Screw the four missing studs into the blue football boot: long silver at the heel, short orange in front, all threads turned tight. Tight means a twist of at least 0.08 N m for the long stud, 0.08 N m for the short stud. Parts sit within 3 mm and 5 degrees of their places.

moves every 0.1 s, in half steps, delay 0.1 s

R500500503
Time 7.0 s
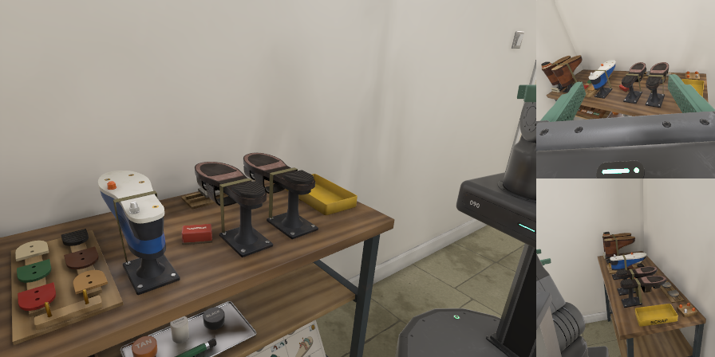C522 R589520378414507550551511585110e655445403

B501502498
B503506492
B506512483
B509518474
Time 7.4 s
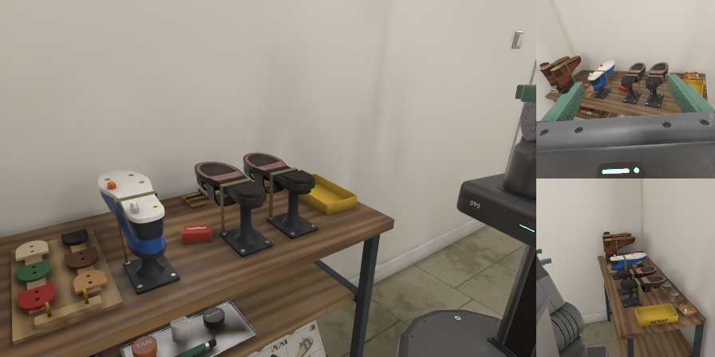C522 R587520378415507552553511584110e654445400

B512523466
B516528459
B519533452
B521537445
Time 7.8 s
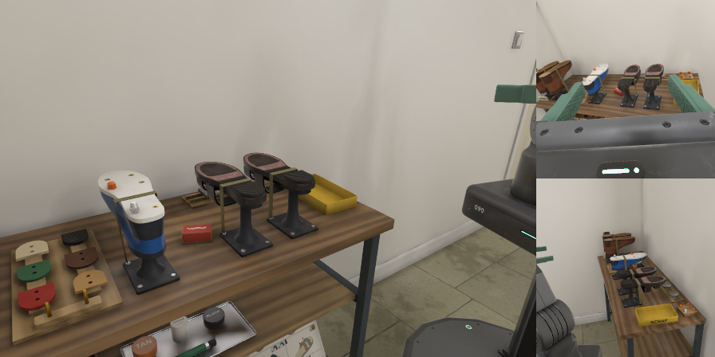C522 R577520376422507562563511577110e646445390

B523541438
B526545433
B528548429
B529550425
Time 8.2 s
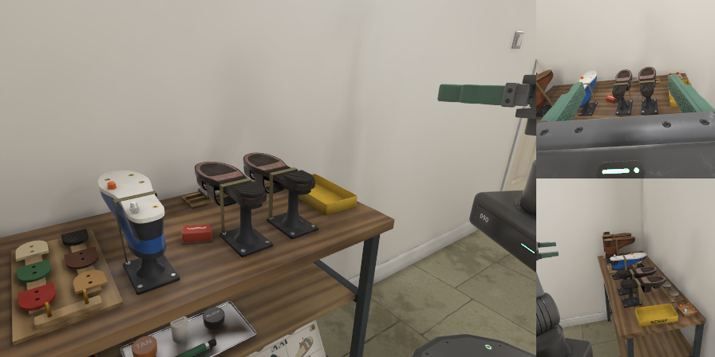C522 R561520375436507577577511563110e630445375

B531552422
B532553420
B532554419
B532554419
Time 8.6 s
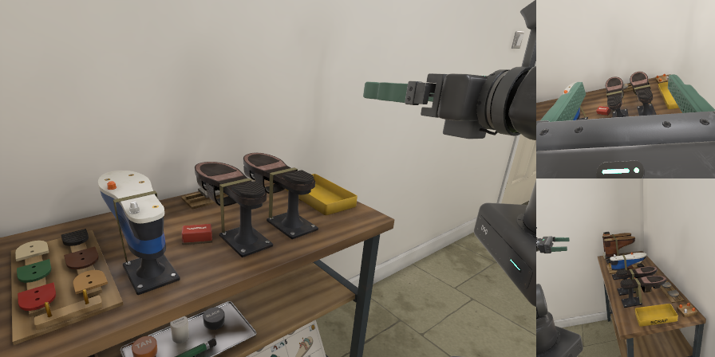C522 R540520379457507590590511542110e608445362

B532553420
B532552421
B530551423
B529549426
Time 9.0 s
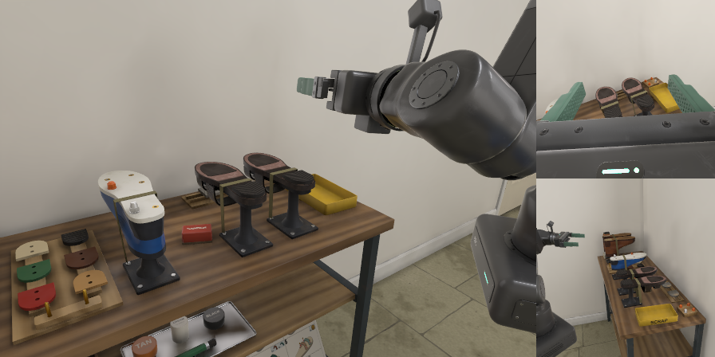C522 R522520388480507598598510519110e584445355

R501498501 B527546431
B525543436
B522540441
B520535447
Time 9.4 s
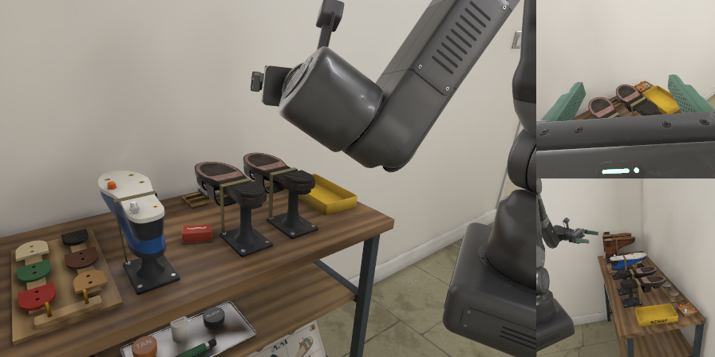C522 R508520398500507600599510499110e563445354

B517531455
B514526462
B511520470
B508515478
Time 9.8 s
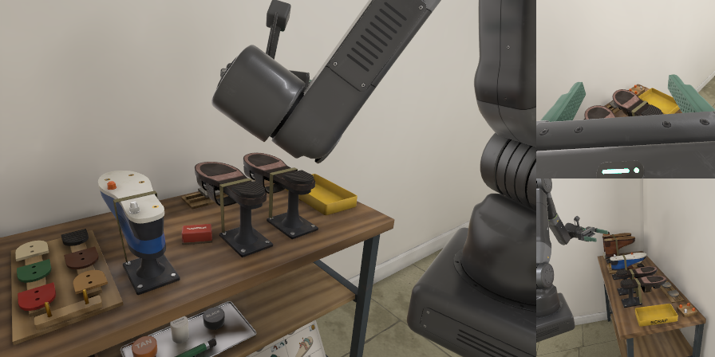C522 R501520406512507599599510487110e550445355

B504509487
B501504494
hold
hold
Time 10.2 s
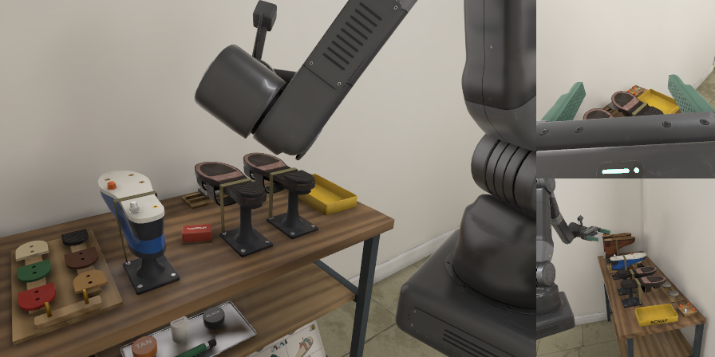C522 R501520407515507599598511485110e548445355

hold
hold
R505502512497506506460
R509506524492512512460
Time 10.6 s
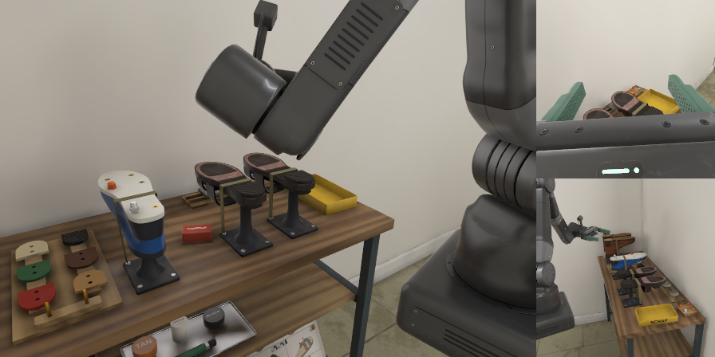C522 R501520408516508598598512483110e548445356

R511512542488516519460
R513516556485520522500
R515520573483522523460
R515522584485524525460
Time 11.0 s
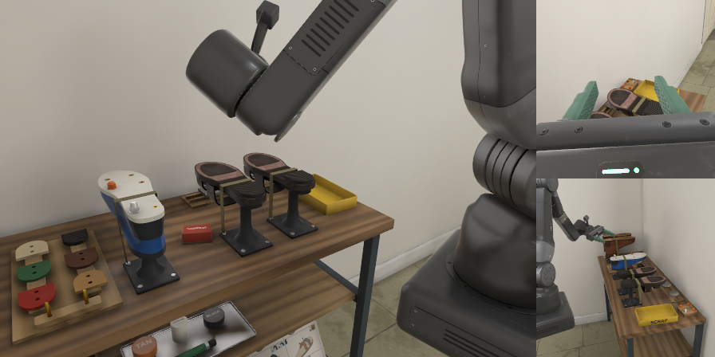C522 R503524420528522594591524467070e548445362

R516522588485524525460
R516524588483522523460
R516524588485522525464
R515524587485522525500
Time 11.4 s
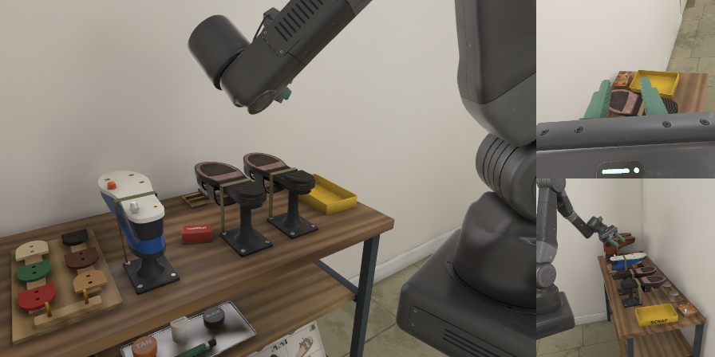C522 R506529439539538584578535448030e547445372

R515522587486522523500
R515522587486522523500
R513524585485522525500
R513524585483522523500
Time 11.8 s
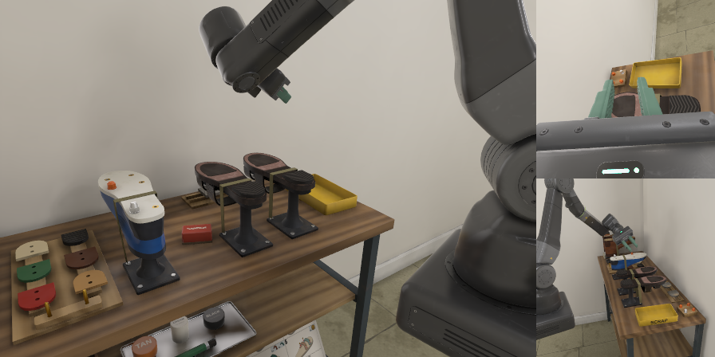C522 R509535459544555571560541431030e546447382

R513522585483522523500
R513522585485522525500
R512522584486522523500
R511522585486522523500
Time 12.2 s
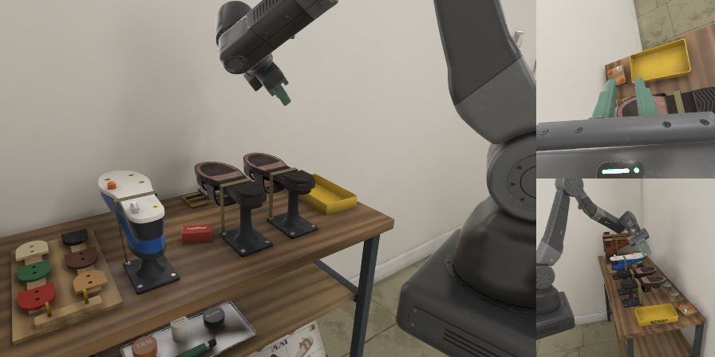C522 R511540478544571556540540418024e544451395

R509520584485522525500
R511520583485522525500
R511520583486522523500
R509522584486522523500
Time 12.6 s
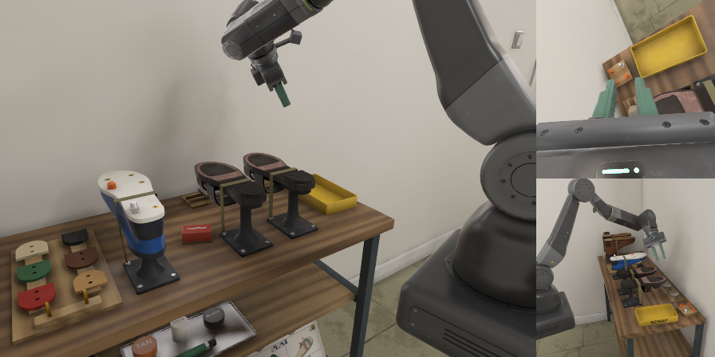C522 R513545497538584539517535408024e543458409

R509526584485524525500
R509532581485524525500
R507542575486522523500
R506552568486522523500
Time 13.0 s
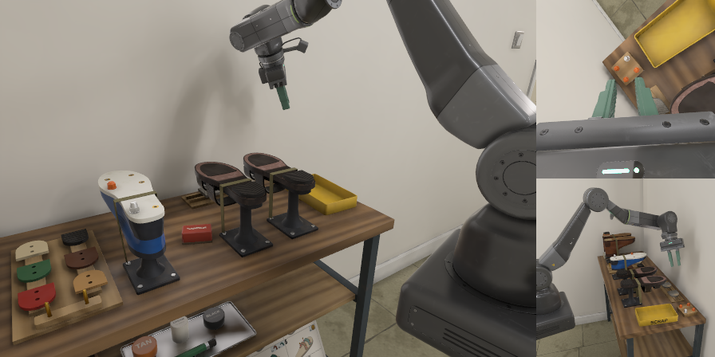C522 R514553515527594523495525403024e542469425

R503564560485522525500
R502574547485522525500
R500582533486522523500
R499584523486522523500
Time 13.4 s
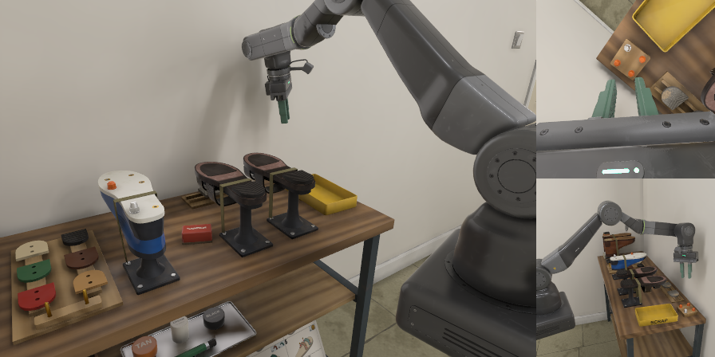C522 R515569526512599508475511404024e542484440

R498582513488520522500
R497576503491516517500
R497562497495508510500
R499550496
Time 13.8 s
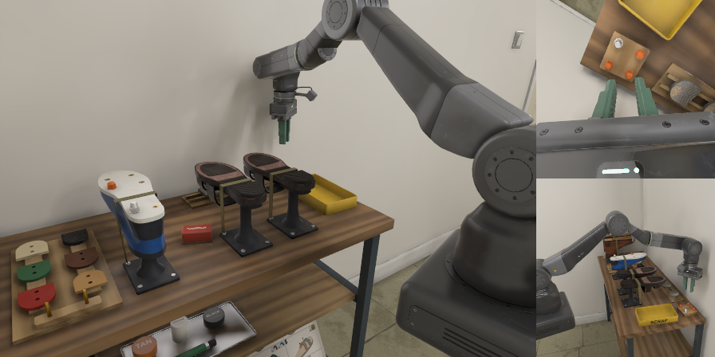C522 R514586528500600500463500407024e543493447

R500534497
R500520497
R501508499
hold
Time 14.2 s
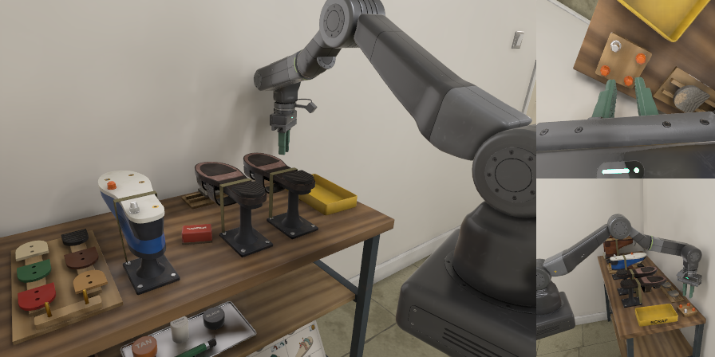C522 R514592528500600500463500407024e543495448

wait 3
R500496497
R499494496
hold
hold
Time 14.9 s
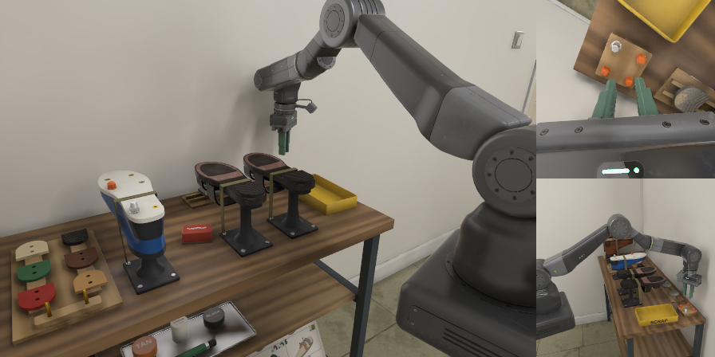C522 R514591528500600500463500407024e543495448

hold
R510506496
R521514497
R536526497
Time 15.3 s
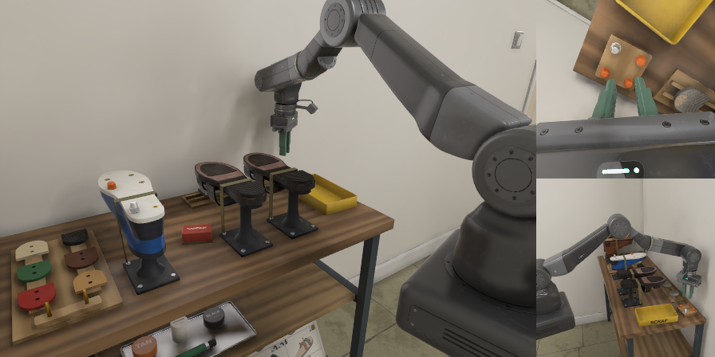C522 R516593528500600500463500407024e544495448

R543536499
R536544497
R524546497
R511540498
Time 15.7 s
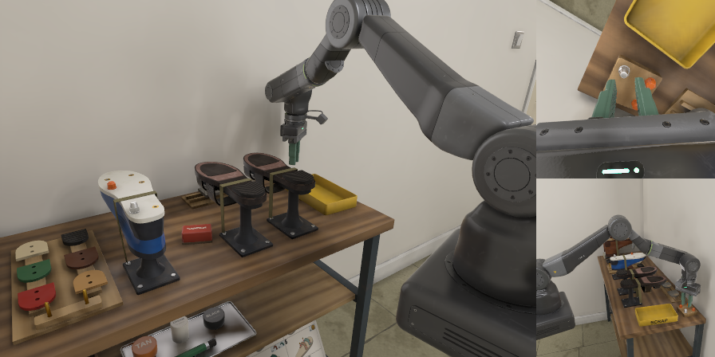C522 R524602528500600500463500407024e546497451

R503532497500498500500
R500522497
R500512497
R500504497
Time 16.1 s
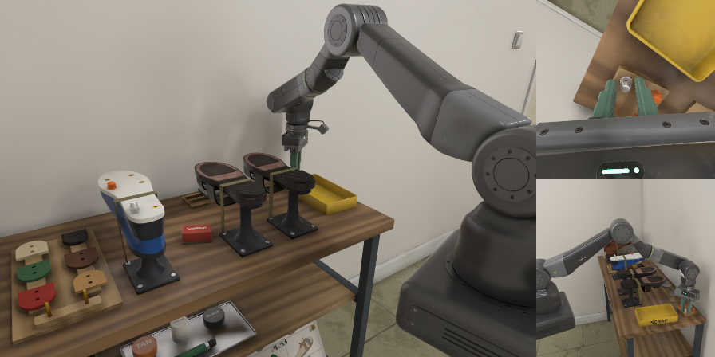C522 R524608528500600500464500407024e546500452

R500500497
R500498497500500500484
hold
hold
hold
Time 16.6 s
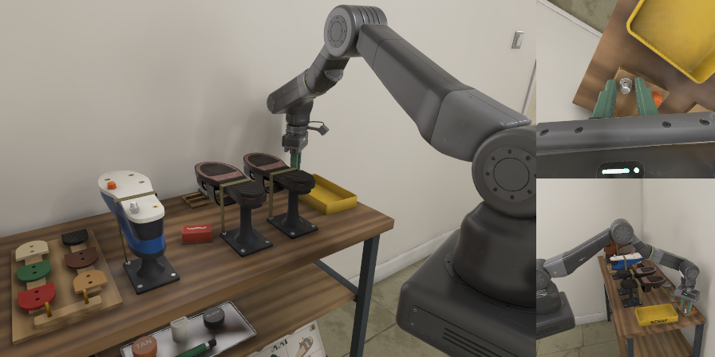C522 R524608528500600500464499407014e546500452

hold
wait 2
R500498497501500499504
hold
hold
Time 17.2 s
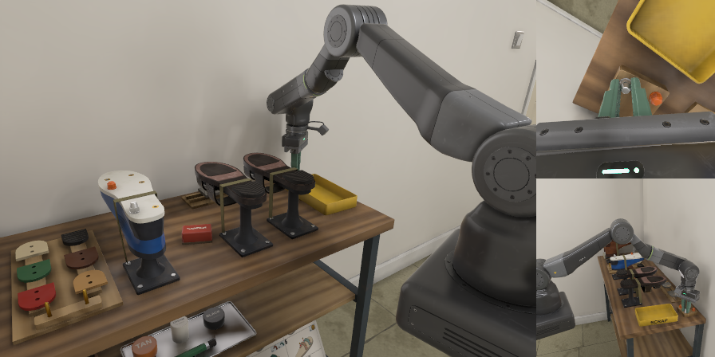C522 R524608527500600500464500407014e546500452

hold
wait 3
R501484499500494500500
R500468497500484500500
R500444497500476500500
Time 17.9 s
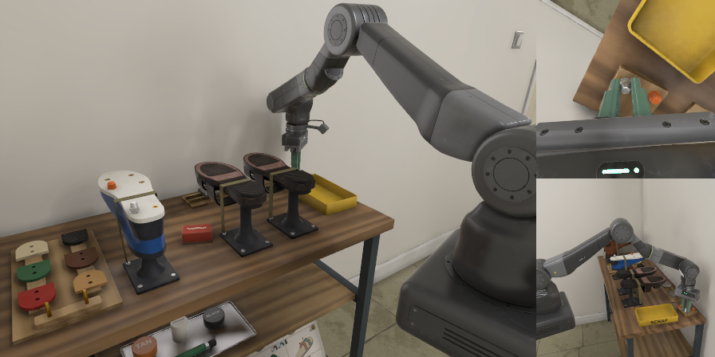C522 R524605528500600500469500405014e546498451

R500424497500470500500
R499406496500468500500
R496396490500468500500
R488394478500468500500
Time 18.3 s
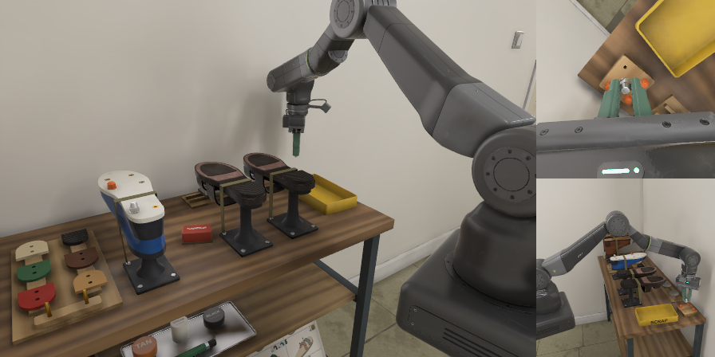C522 R524586527500600500493500400014e548488446

R482400465500468500500
R472412449500468500500
R465426435500468500500
R457444420499470499500
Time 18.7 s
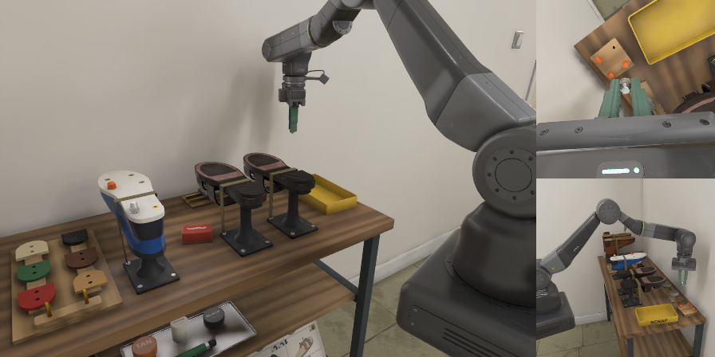C522 R518567517500600500517500401014e549474435

R451462412499468499500
R450480407500468500500
R449490406499468501500
R449494406499468501500
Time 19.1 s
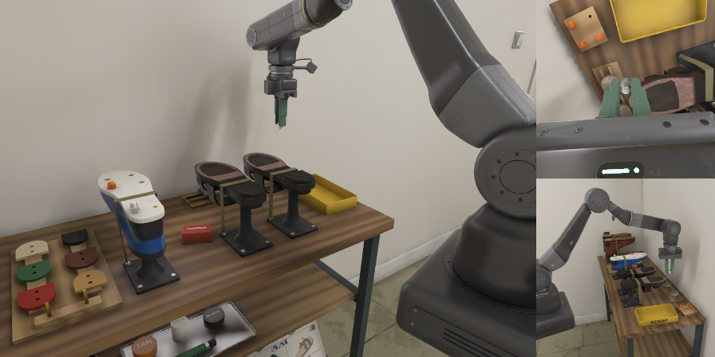C522 R507562497500600500540500409014e546464422

R449498406500468500500
R449498406500468500500
R449498406500468500500
R450498404499468501500
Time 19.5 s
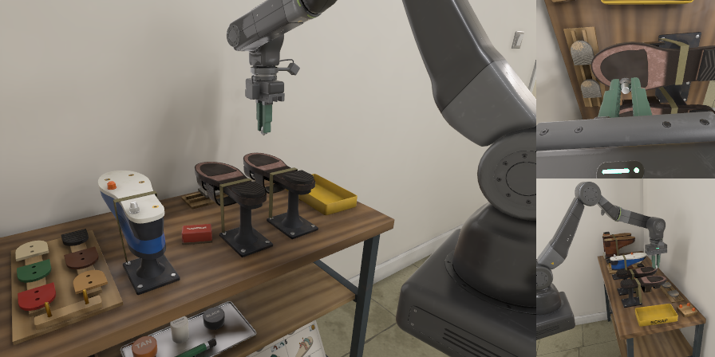C522 R496562476500600500562500421014e543458410

R450500404499468501500
R449498406500470500500
R449498406500470500500
R450498407500468500500
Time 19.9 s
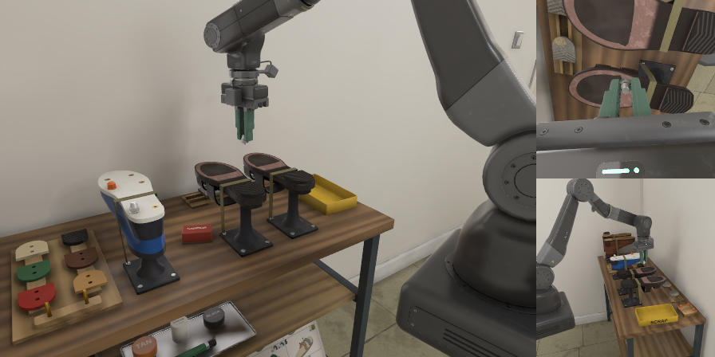C522 R484562456500600500579500438014e540455399

R450500407499468501500
R449498406499468501500
R450498407500468500500
R450498407500468500500
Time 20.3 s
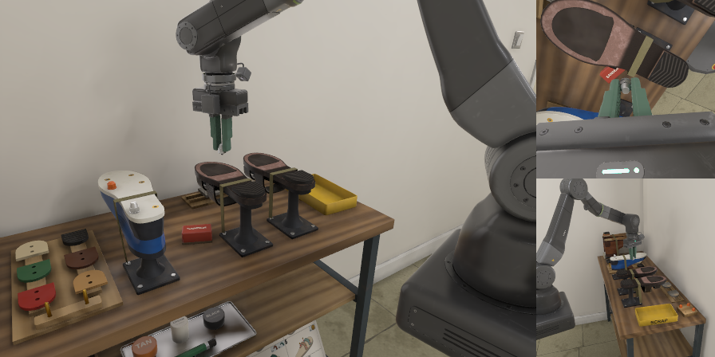C522 R473562435500600501591500460014e536454389

R450498407499468501500
R450498407499468501500
R450500407499468501500
R452500409500468500500
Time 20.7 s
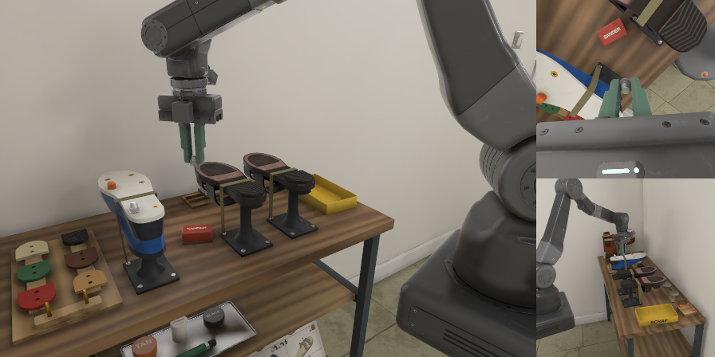C522 R461562415500600500599500483014e532455380

R457500415500468500500
R465500429499468501500
R471502445499470501500
R480504461500476500500
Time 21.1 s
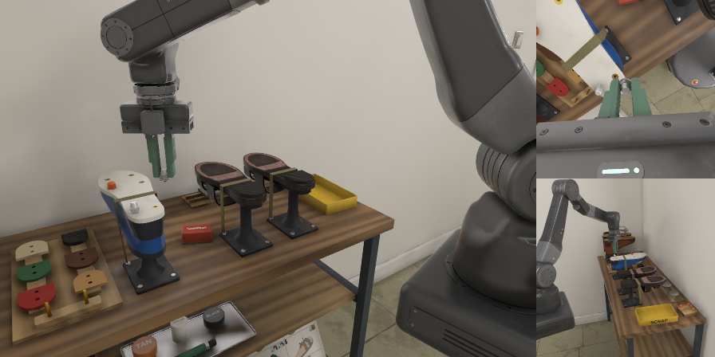C522 R452562399500600500600500507014e528457372

R488504475500484500500
R496502490499492501500
R501500499
hold
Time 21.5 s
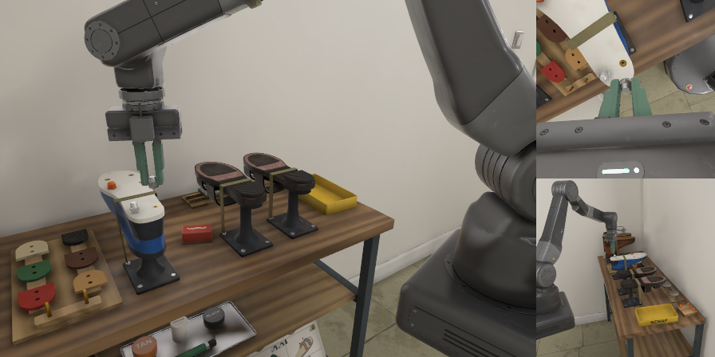C522 R450563395500600500599500515014e527457371

R503498500500500500500
R503500500
R501506504
R500514508
R498524513
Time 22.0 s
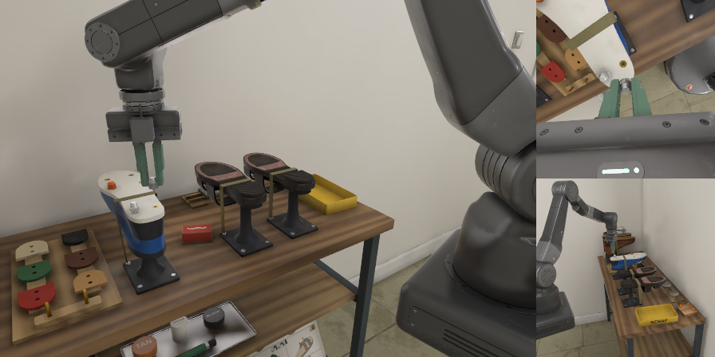C522 R450564396500600500599500515014e525458372

R498528513
R498528510
R500524506
R503516503
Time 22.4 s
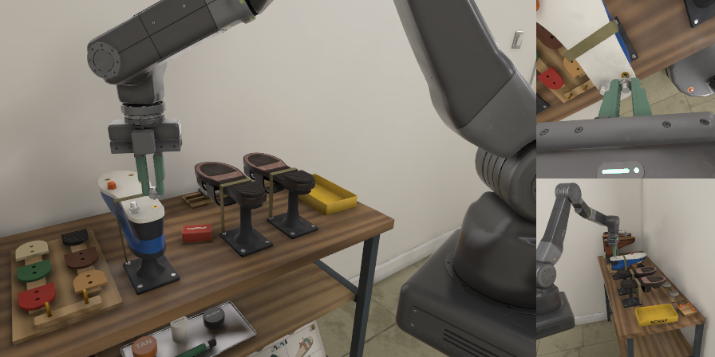C522 R449571398500600500599500515014e522461373

R503510500
R503508500
R503506500
R503502500
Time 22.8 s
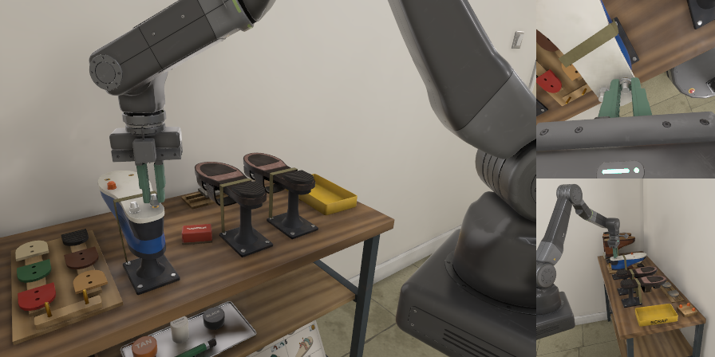C522 R449574398500600500599500515014e521462373

R503500500
hold
hold
R503502500500528500500
R503500500500558500500
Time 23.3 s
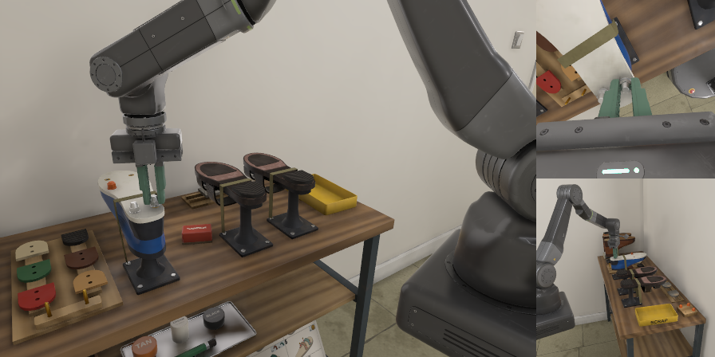C522 R449574398500600500600500507014e521462373

R503500500500584500500
R503500500500602500500
R503500500500610500500
R501500499500612500500
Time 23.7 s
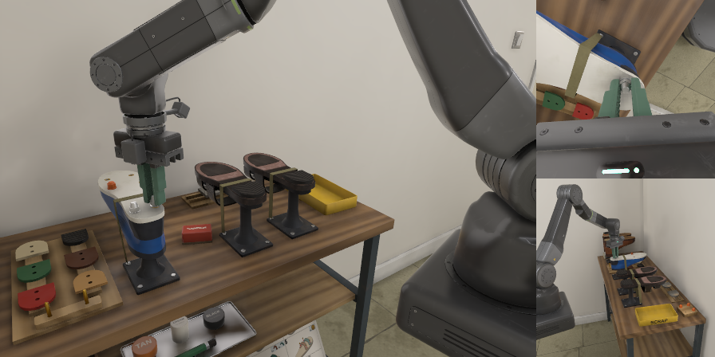C522 R449574398500600500580500440014e521462373

R501500499500612500500
R501500499500610500500
R501500499500610500500
R501500499500612500500
